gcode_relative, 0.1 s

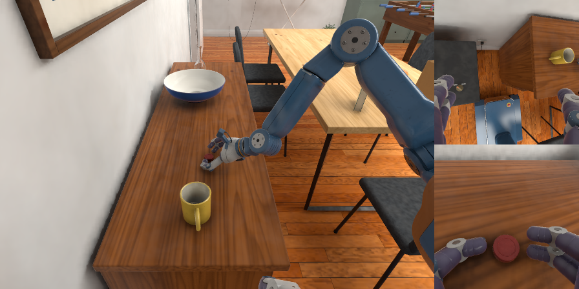R 630 -442 12, 72 -43 -54, -38 -90 21, 44, tips 0 -31 129, 12 30 130, -12 30 130. L 564 208 327, 29 -32 -90, -11 -95 30, 126, tips 0 75 145, 12 -74 147, -12 -74 147. Camera 601 225 558, -1 -80 -60, -100 0 0

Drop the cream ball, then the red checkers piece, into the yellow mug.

T1 G91 G1 X0.0 Y0.0 Z0.0 A0.0 B0.0 C0.0 S41.6
T1 M100 (thumb) 0.0 4.2 -0.6
T1 M100 (index) 0.0 -3.1 0.0
T1 M100 (middle) 0.0 -2.6 0.0
